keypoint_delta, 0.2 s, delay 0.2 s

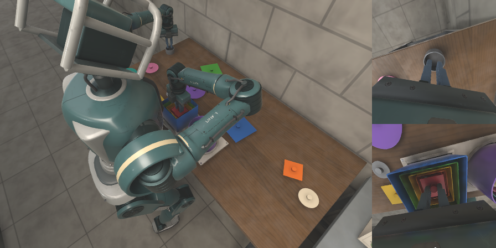R -46 721 583, 0 100 0, 63 0 -78, 17. L -121 761 1119, 0 100 0, 99 0 15, 13. Base. Camera 811, -2 83 56, 100 2 0

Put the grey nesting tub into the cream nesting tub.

R500506500503500496496500504 L500516500517501503485501498 B500500500
